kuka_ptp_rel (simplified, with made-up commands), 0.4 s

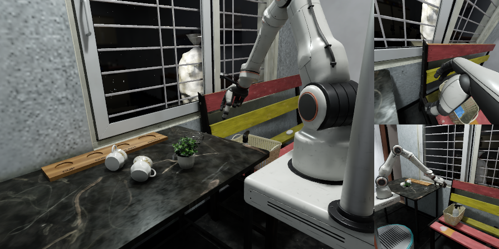R joints 32 25 110 -70 -7 98, 676 -304 394, 33 18 -93, 67 -74 10, 90, tips 21 11 177, 34 121 178, 9 122 178, -14 57 94, -30 56 85. Torso joints 435. Base. Camera -154 637 716, 74 -60 -29, -64 -76 -6

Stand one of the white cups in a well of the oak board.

PTP_REL {A1 -3.59, A2 -0.76, A3 2.72, A4 -0.59, A5 -12.53, A6 4.70}
GRIP(89.8)
